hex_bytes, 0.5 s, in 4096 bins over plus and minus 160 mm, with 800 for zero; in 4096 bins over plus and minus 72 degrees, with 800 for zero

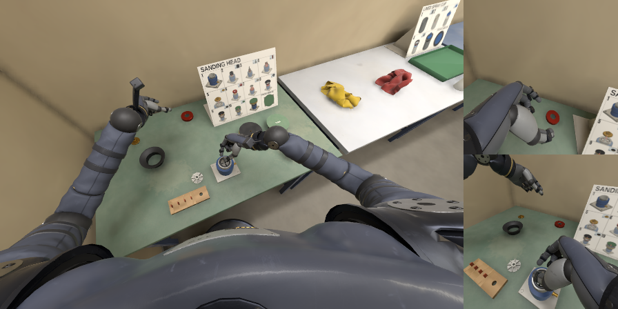R -30 532 290, -48 82 -31, -59 -4 81, 3, tips 15 33 124, 16 60 125, 6 43 74, -10 41 65, -21 39 59. L -282 449 477, 45 66 60, 80 0 -60, 40, tips 15 -9 124, 15 -84 125, 6 -43 74, -10 -40 66, -21 -39 60. Base. Camera 690, 0 87 49, 100 0 0

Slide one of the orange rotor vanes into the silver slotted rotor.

99D7BD9E18B67365F9F287FD8008127FE81F80E800800800800800800800800800800800800800800800966800800800800800800800800800800800800800800800800800800
